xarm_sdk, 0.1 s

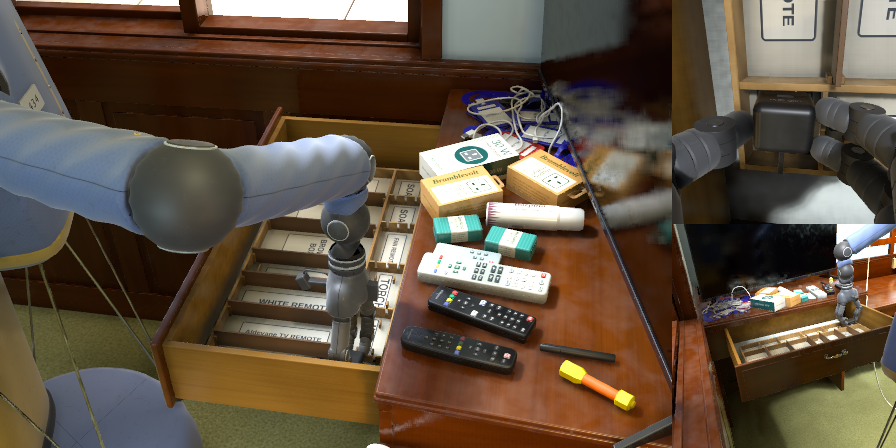R 642 -347 742, -4 -13 -99, 37 92 -13, 41, tips 0 -32 177, 15 31 178, -15 31 178. Base. Camera 589 -1397 1823, 4 79 -61, 99 -9 -7
arm.set_servo_cartesian([641.9, -347.2, 742.5, -172.5, 0.7, 157.9])
arm.set_gripper_position(228)
arm.move_thumb(0.0, -32.3, 176.7)
arm.move_index(15.2, 31.0, 178.2)
arm.move_middle(-15.2, 30.9, 178.0)
base.move(0.0, 0.0, 0.0)

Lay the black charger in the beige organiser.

arm.set_servo_cartesian([642.5, -347.1, 743.0, -172.3, 0.2, 158.4])
arm.set_gripper_position(221)
arm.move_thumb(0.0, -33.3, 176.7)
arm.move_index(15.2, 32.0, 178.2)
arm.move_middle(-15.2, 31.9, 178.0)
base.move(0.1, 0.0, 0.0)
